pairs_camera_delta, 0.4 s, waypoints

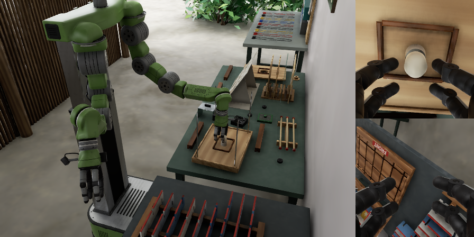R -269 248 1000, 12 99 -4, -10 5 99, 46, tips 18 -31 146, 18 31 147, -18 31 147, -18 -31 147. L 236 100 1705, 4 84 54, -34 52 -79, 41, tips 19 29 146, 18 -29 147, -18 -28 146, -18 28 146. Base. Camera 1085, -4 -84 -54

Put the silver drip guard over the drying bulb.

R: position x=+0 y=+0 z=+0 grip=+1 index index_x=+0 index_y=+0 index_z=+0 middle middle_x=+0 middle_y=+0 middle_z=+0 ring ring_x=+0 ring_y=+0 ring_z=+0 | L: position x=+3 y=-41 z=-13 rotation rx=-0.4 ry=-0.9 rz=-0.3 grip=+12 thumb thumb_x=+0 thumb_y=+9 thumb_z=+0 index index_x=+0 index_y=-9 index_z=+0 middle middle_x=+0 middle_y=-9 middle_z=+0 ring ring_x=+0 ring_y=+9 ring_z=+0
